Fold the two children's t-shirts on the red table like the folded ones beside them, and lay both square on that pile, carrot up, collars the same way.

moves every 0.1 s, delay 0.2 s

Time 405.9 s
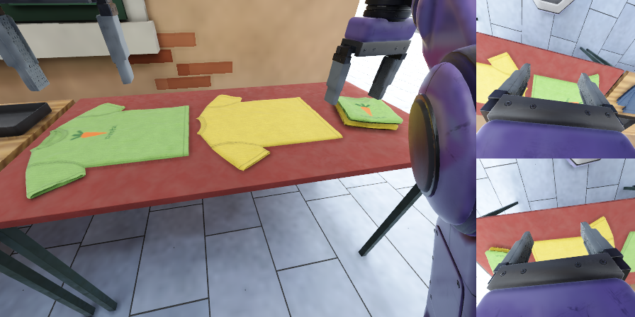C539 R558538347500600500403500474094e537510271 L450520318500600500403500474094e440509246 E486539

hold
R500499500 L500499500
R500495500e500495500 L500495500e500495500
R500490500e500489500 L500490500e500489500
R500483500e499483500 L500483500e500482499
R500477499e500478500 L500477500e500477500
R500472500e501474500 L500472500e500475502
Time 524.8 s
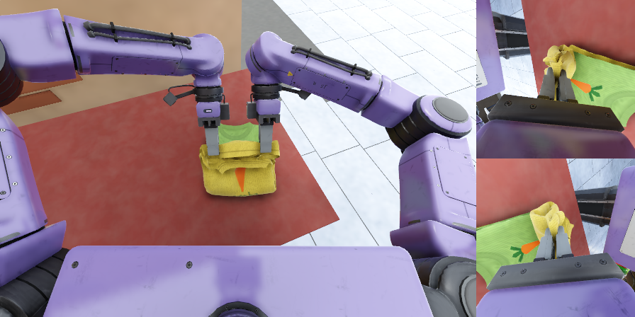C562 R519611319504579439505439421011e589573309 L485611317503579439495561579011e421535302 E500562

R499519521495500499500e482499505 L499520521494500500500
R499519520495500499500e479499506 L499519520494500500500
R499517520495500500500e478495506 L498517519495500499500
R498516519495500500500e477494505 L499516518495500499500
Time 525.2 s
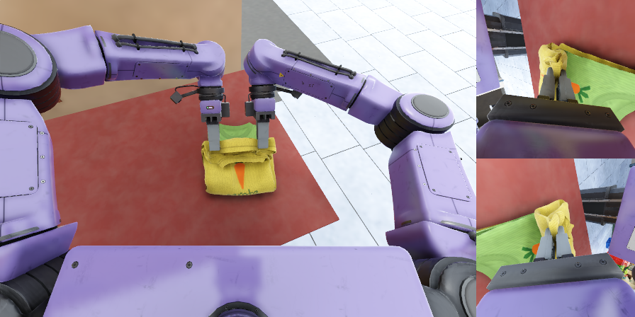C562 R518619326505575434505433426011e583573312 L485618324504575433495567574011e426543307 E500562

R499515517495500500500 L499516517495500500500
R499515516495500500500 L499515516495500500500
R499514516496500500500e474500504 L499514516496499500500
R499513515496500500500e475500502 L499513515496499500500
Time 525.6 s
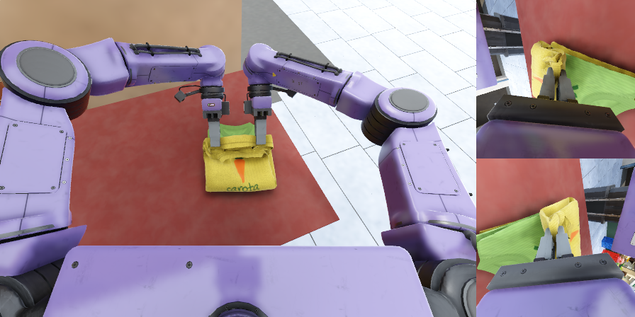C562 R518624332505570429505429430011e576572313 L484624330504570429496571570011e431550311 E500562

R499512513496500499500e473501502 L499512513496500500500
R499511512496499499500e473503500 L499511512496500500500
R500509511e476503499 L499509510
R500506507498499500500e483502499 L499507507498500500500
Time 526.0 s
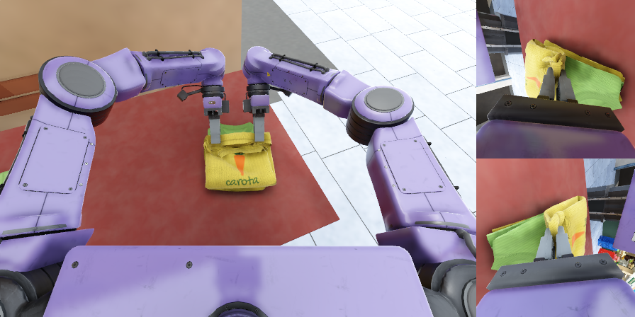C562 R517628337505567426504425433011e567572314 L484628335504567426496574567011e436557313 E500562

R500502504499500500500
hold
hold
hold
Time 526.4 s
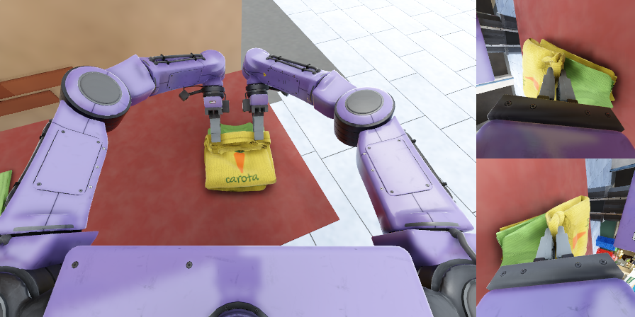C562 R517630340505565424505424435011e560573314 L484630338505565424496576565011e440562314 E500562

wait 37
R500496502504500500540 L499496503504500500540
R500493504509500500540e515486500 L499492505508500500540
R500491504514500501540e522479501 L499490505513500500540
R500493502516500501525e527480499 L500492502515500500522
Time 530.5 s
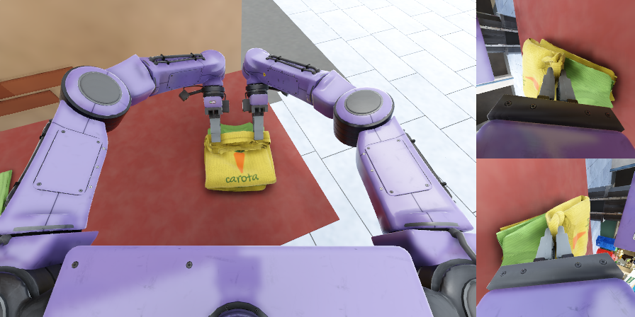C562 R517630340505567426504425434032e562572314 L484630338505567426496574567035e438560313 E500562

R500495500517500501500 L500495500517500501500
R500496499518500501500 L500496499518500501500
R500497499519500501500 L500497498519500501500
R500497498520500502500 L500497497520500501500
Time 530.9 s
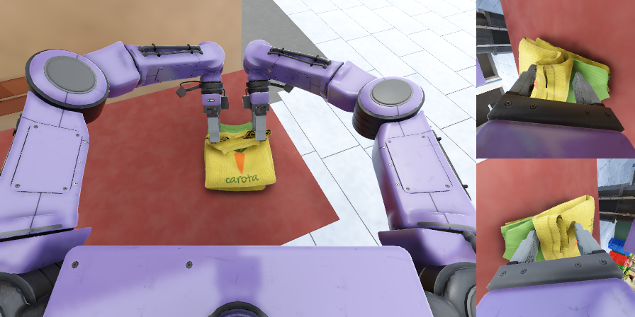C562 R517627341505577437505437423072e569566314 L483627339504577437495564577072e434553312 E500562

R500498497520500502500 L500498497520500501500
R500498496520500502500e529492492 L500498497520500501500
R500499496519500502500e526494492 L500499497519500501500
R500499497518500502500e524497492 L500500497518500501500
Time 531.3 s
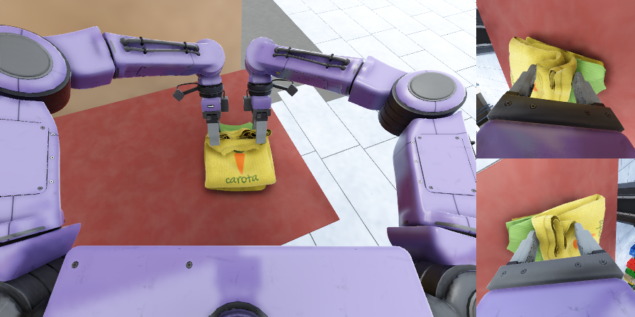C562 R517627340503590456506456411072e579562312 L483627338503590456494545589072e428543308 E500562

R500500497517500501500 L500500496517500501500
R500501497517500501500 L501500496517500501500
R500501496517500501500 L501501496517500501500
R500501496517500501500 L500501496517500501500e495483488
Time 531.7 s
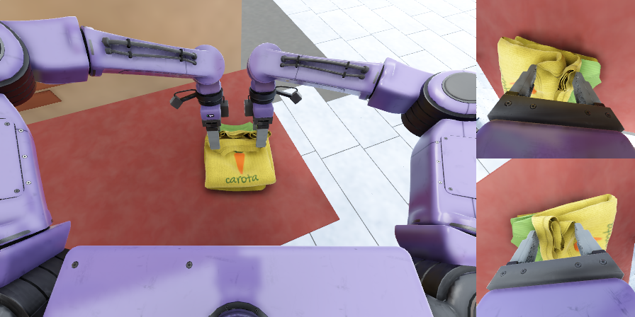C562 R517626339502597476506476403072e588560310 L483626337502597476494524597072e424535303 E500562

R500502496516500501500 L500502496516500501500e497483488
R500502496515500501500 L500502496515500500500
R500502497511500501500 L500502497511500500500
hold
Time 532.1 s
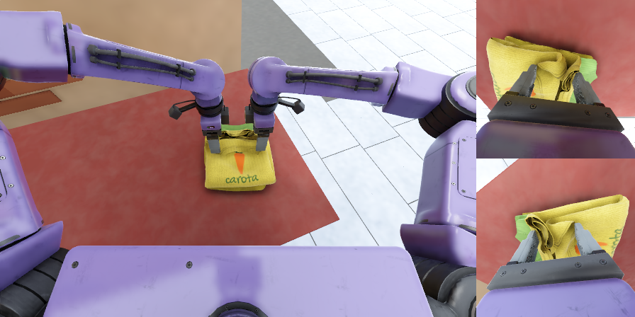C562 R517627338500600496507496400072e593559307 L483627336500600495494505600072e423529299 E500562

hold
hold
hold
hold
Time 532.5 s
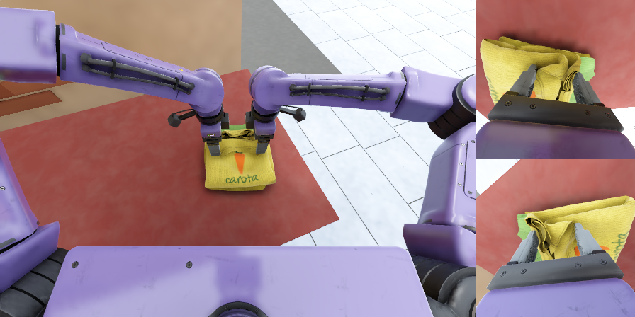C562 R517627337499600506507506400072e595558306 L484627335500600505494495600072e423526297 E500562

hold
hold
hold
hold
hold
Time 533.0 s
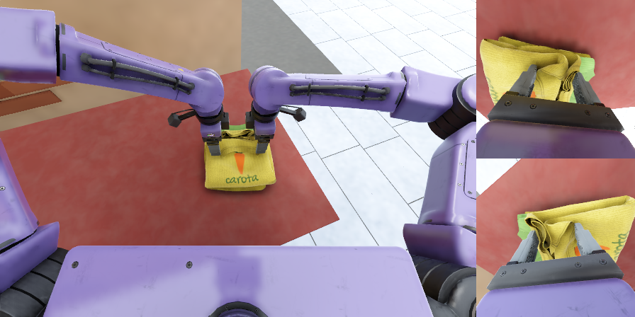C562 R517628337500600505507505400072e595558306 L484627335500600505494495600072e423526297 E500562

hold
R498498496501500500522 L504497496502500501522
R497496492503500500500 L508496493503499501500
R498495490504500500500e503498498 L509495491505500501500
R501496490505500500500 L507496491505500501500
R502497493505500500500 L504497493505500501500
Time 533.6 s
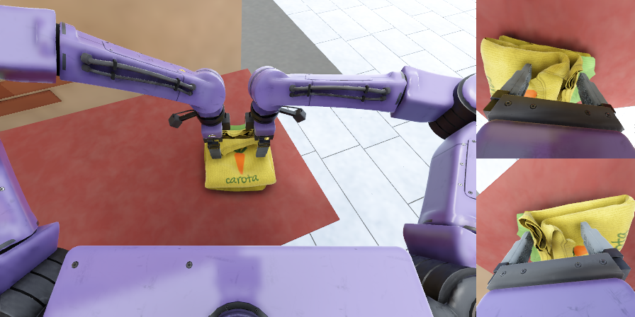C562 R517627336500600506507506400094e595557306 L485627334500600506493494600094e425525296 E500562

R501499496506500500500 L502499496505500500500
R501502499506500500500 L501503498506500500500
R500505500506500500500 L501505500506500500500
R501507500506500501500 L501507500506500500500
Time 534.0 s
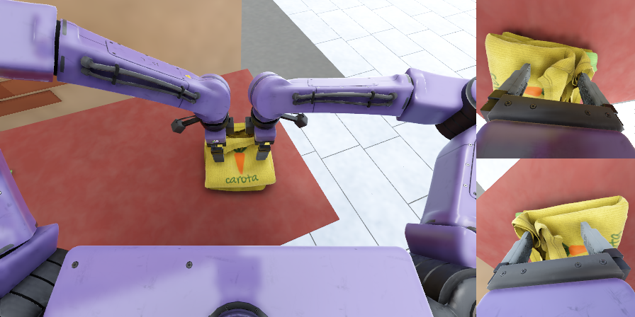C562 R517626334499599512507512401094e597557305 L486626332499599512493488599094e427521294 E500562

R501507501505500501500 L501507501505500500500
R501505504504500501500 L500505504505500501500
R500502507504500500500 L500502507504500501500
R499500511 L499500512503500500500
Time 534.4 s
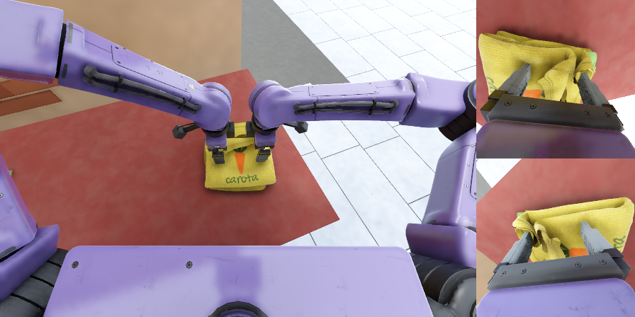C562 R517628334499598519507519402094e598557304 L487628332499598519494481598094e430520293 E500562

R499500515503500500500 L499499515503500500500
R499499519e498504502 L498499519
R499499521502500500500e496505503 L498499521502500500500
R499499522502500500500e496504503 L498499522502500500500
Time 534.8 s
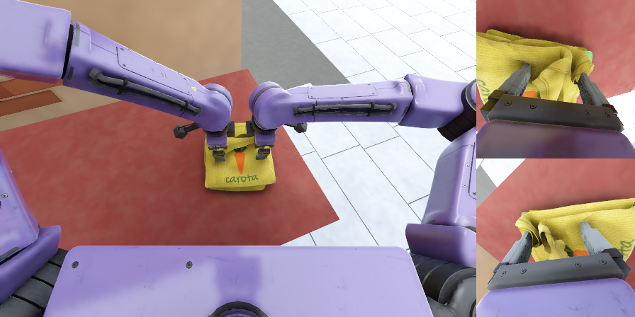C562 R517628338499597523506523403094e597558305 L487628336498597523493477597094e432520293 E500562

R498499522e494504504 L499499522
R498500520 L499500520
R499500519 L499500520e497509508
R499500519 L499500519e497510507
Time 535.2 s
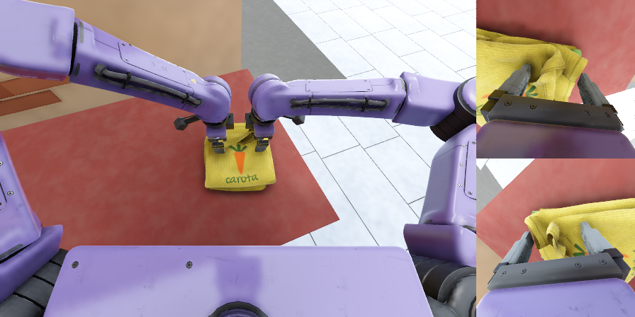C562 R517628344499597525507525403094e596559306 L486628342498597525494475597094e432521295 E500562

R499500519 L499500519e497510507
R498500519 L499500519e499509506
R499500519 L498501519e500509507
R499501519 L498501519e500509507
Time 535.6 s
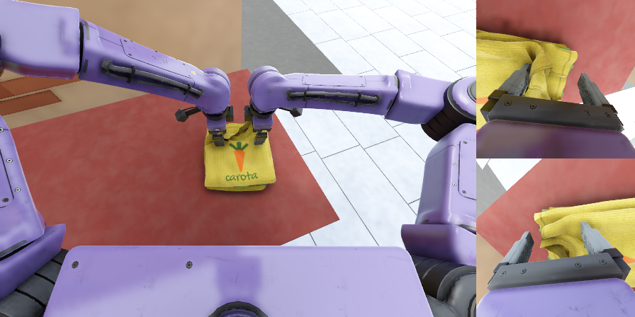C562 R516628351499597525506525403094e594560307 L486628349498597525494475597094e431525297 E500562

R499501518 L499501518e500509507
R499501513 L499501513
hold
hold
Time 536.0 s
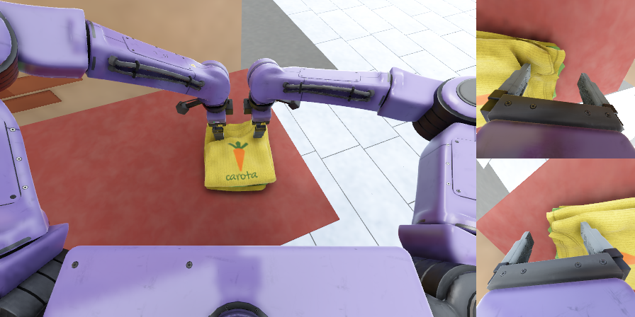C562 R516628357499597525506525403094e592562308 L485628355498597525494475597094e431528300 E500562

L500499500
hold
hold
hold
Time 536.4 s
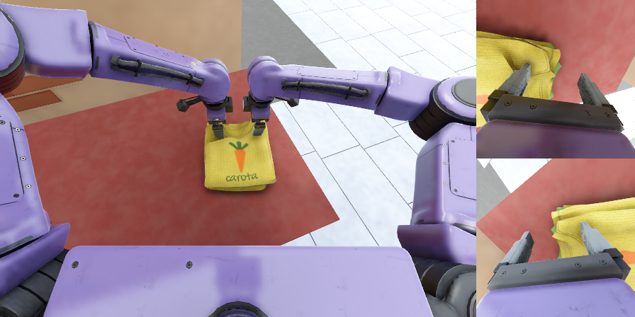C562 R516628359499597525506525403094e591562309 L485628357498597525494475596094e431529301 E500562

hold
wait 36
R500501506 L500501505
R499502511 L500502511
R499502516501500500500 L500502515
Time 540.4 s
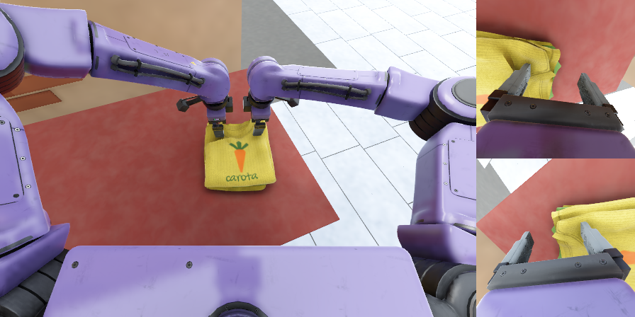C562 R516628359499597525506525403094e591562308 L485628357498597525494475596094e431529300 E500562

R499502517 L500502517
R499501518 L499501517501500500500
R499500517 L499500518
R499499519 L498499519
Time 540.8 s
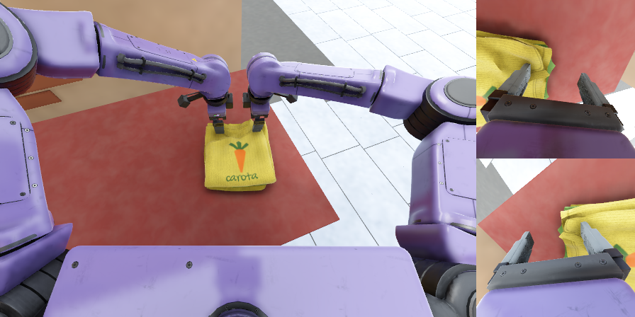C562 R515629364499597526506526404094e589562309 L485629362498597525494475597094e431531302 E500562

R499498520e492506503 L498498519
R500497519 L497496518
R502495515 L498495514
R504491509499500500500 L497491508499500499500
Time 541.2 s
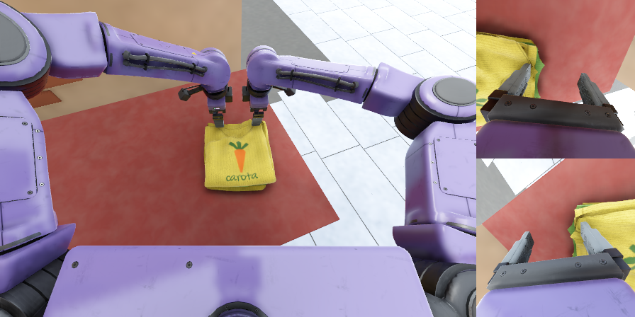C562 R515629370499597526506526404094e586563310 L484629368498597526494474596094e432533304 E500562

R505487502498500500500 L497487501498500499500
R507481497497500500500 L495481496497500499500
R508476493497500500500 L493477492496500500500
R510473490497500500500 L490474489496500500500e485489491
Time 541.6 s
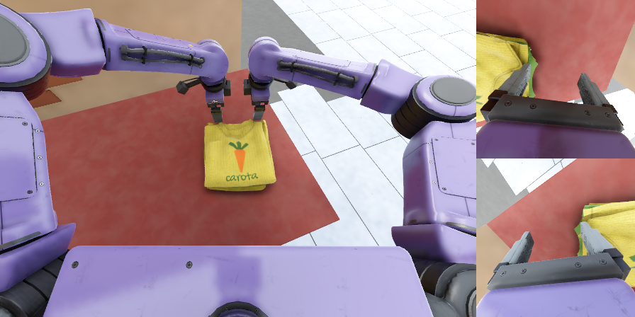C562 R517625373499597524507524403094e585562311 L483625370499597524493476597094e431534304 E500562

R511472488496500500500 L489472487496500500500e483488490
R512473487496500500500e512489494 L487473486496500500500e482488488
R512475486496500500500 L486475485496500500500e483488488
R514479484496501500500 L486479484496501500500e483490488
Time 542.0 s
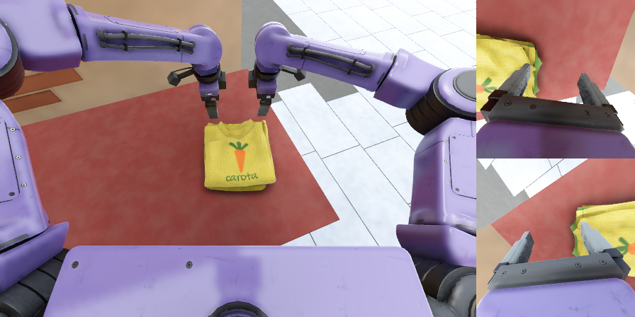C562 R520617370499598521507521402094e588559309 L480617367499598520493480598094e427531301 E500562

R515481483495501500500 L486481483495501500500
R518483480495502500500 L484483480495502500500
R520484478494502499500 L482484478495502500500
R522485474494502499500 L480485475495502500500
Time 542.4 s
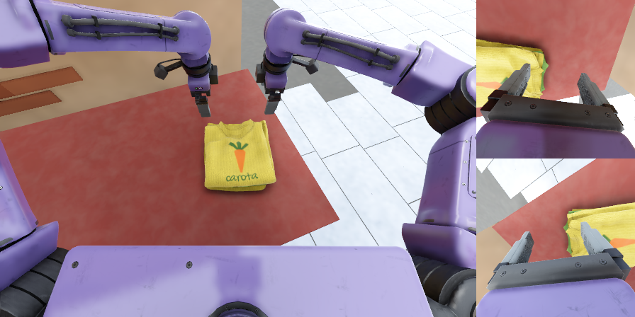C562 R524610364498599516506516401094e592555307 L475610362499599516494484599094e421527297 E500562

R523485470494502499500 L479485473495501500500
R525487467495502500500e527494481 L477486471495501500500
R527487465495502500500e529495478 L475487469494502500500
R529488462495502500500e530497476 L473488467494502500500
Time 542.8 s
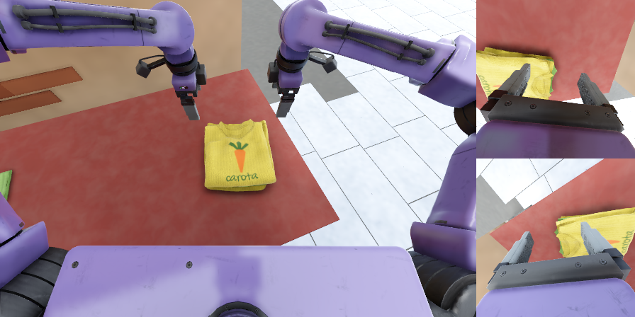C562 R532605356499599510503510401094e599551302 L469605353500599511496490599094e414524292 E500562

R531489460494502499500 L472489465494502500500
R532491458494502499500 L471491462495502501500
R532492459494501500500 L472492463495502501500e470502472
R523495469496501500500 L480495473496501501500
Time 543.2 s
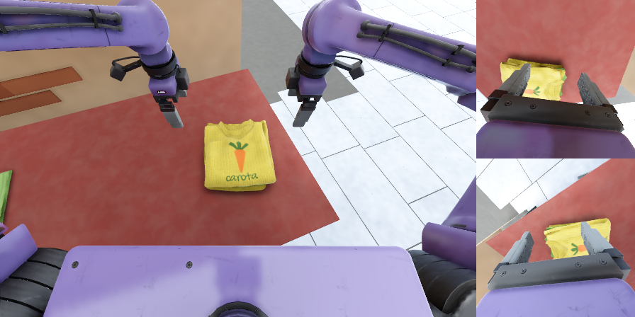C562 R543600342500600504501504400094e612550292 L459600341500600504499496600094e402522281 E500562

L489497485
R504500495
hold
hold
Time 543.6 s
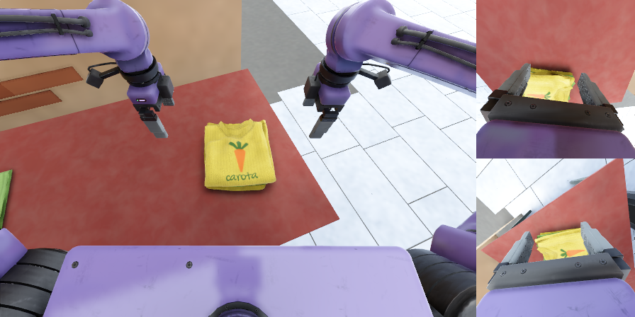C562 R548599334500600501500501400094e617550286 L454599334500600501500499600094e397523277 E500562

L500500500
B500500498
B498500493
B496500484
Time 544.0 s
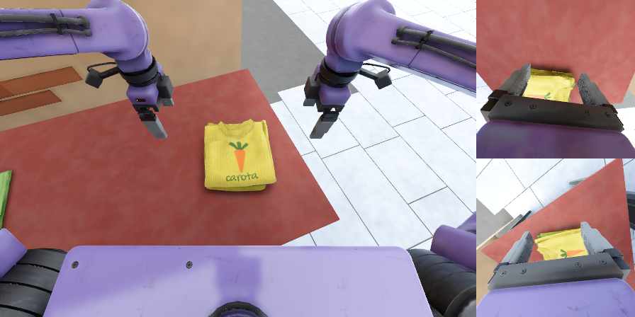C562 R549599334500600501500501400094e617550286 L454599334500600500500500600094e397523276 E500562

B494500474
B492500465
R502500499 B490500458
L501500500 B488501451
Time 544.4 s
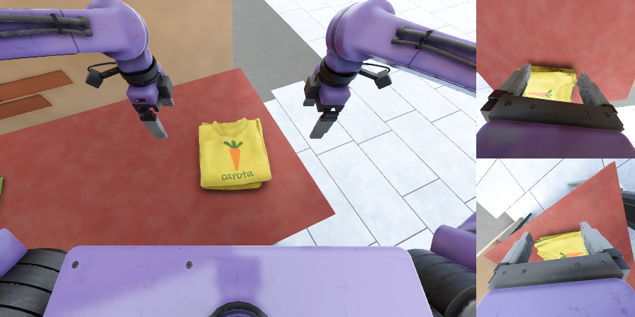C562 R549599334500600500500500400094e617550287 L454599334500600500500500600094e396523275 E500562

R501500499 L501500500 B486501443
B485501437
B483501432
R501499499 B482501427
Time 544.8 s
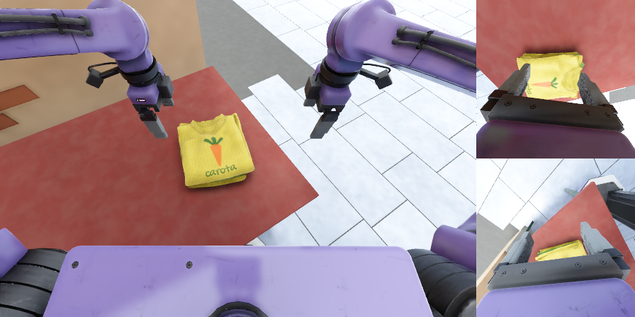C562 R549599334500600500500500400094e616550289 L454599334500600500500500600094e396523274 E500562

B481501422
B481502418
L501500500 B480502415
B479502414
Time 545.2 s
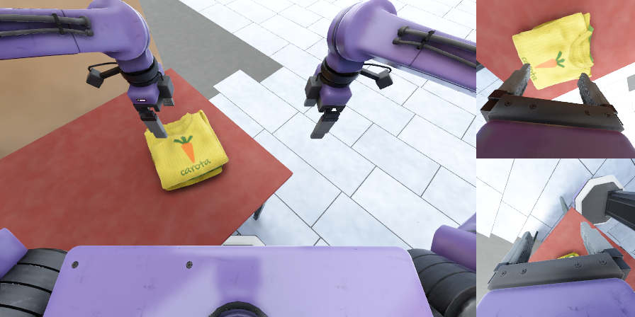C562 R549599334500600501500501400094e616550290 L454599334500600500500500600094e395523274 E500562

R500500499 B479502415
B479502414
B479502415
B479502416
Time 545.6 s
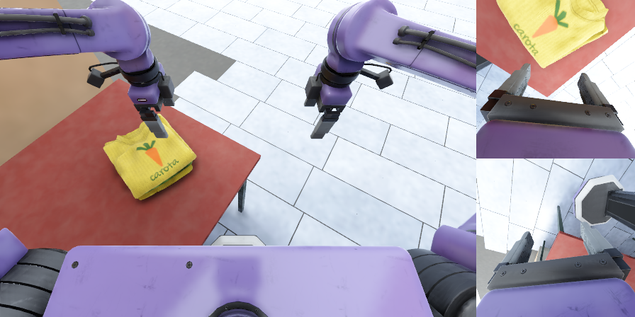C562 R549599334500600501500501400094e615550290 L454599334500600500500500600094e395523274 E500562

B480502419
B482502423
B483502428
L499500500 B484501433
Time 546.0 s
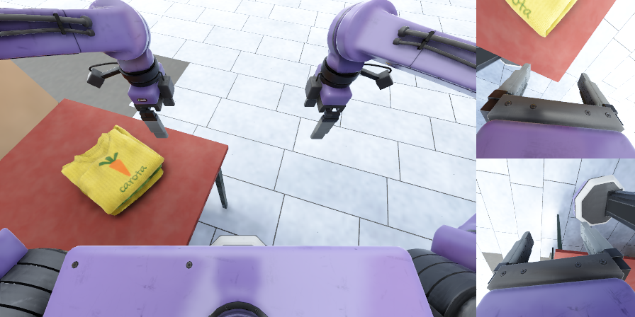C562 R549599334500600501500501400094e616550290 L454599334500600500500500600094e395523274 E500562

B485501439
B487501445
R499500500 L499500500 B488501451
R499500501 L499500500 B490501459
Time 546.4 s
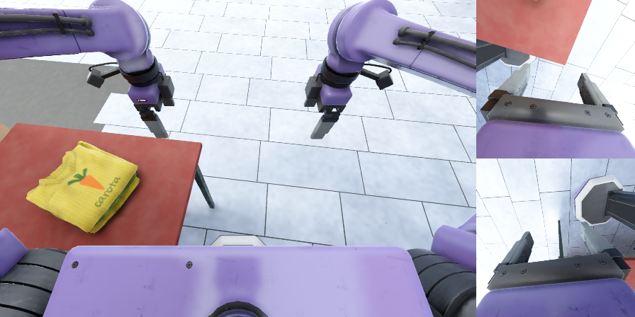C562 R549599334500600501500501400094e616550288 L454599334500600500500500600094e396523275 E500562

B492501467
L498500500 B495501476
B496501484
R498500501 L498500500
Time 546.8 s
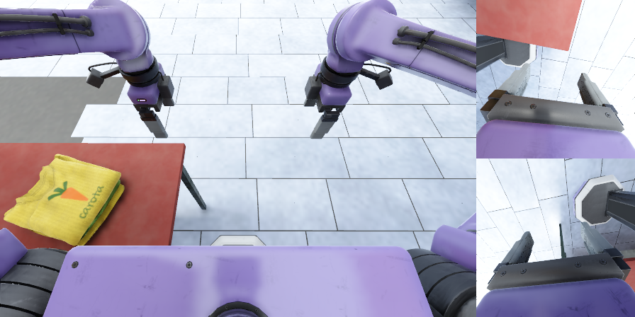C562 R549599334500600501500501400094e617550287 L454599334499600500500500600094e396523276 E500562

B496501498
B489501500
B479501501
B469500503
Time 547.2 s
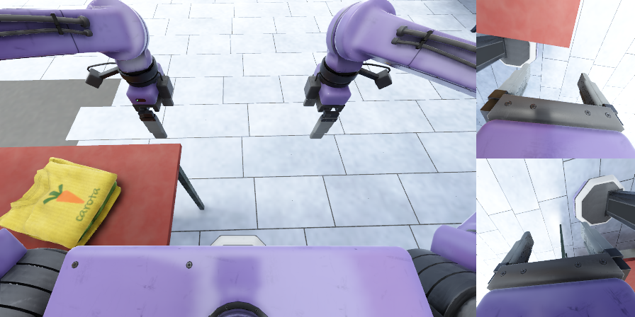C562 R549599334500600500500500400094e617549286 L454599333500600500500500600094e397523276 E500562

B461500506
B453500506
B446500505
B440500506
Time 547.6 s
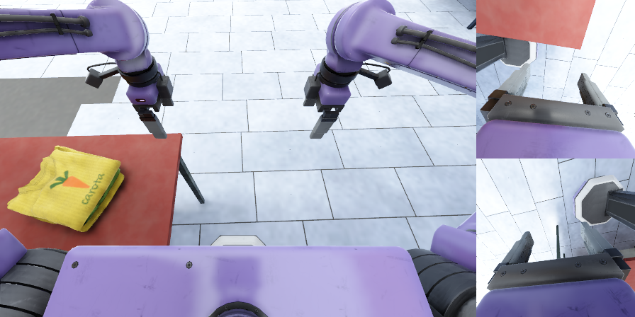C562 R549599334500600500500500400094e617549285 L454599334500600500500500600094e397523276 E500562

B435499506
B431499506
B428499505
B427499503
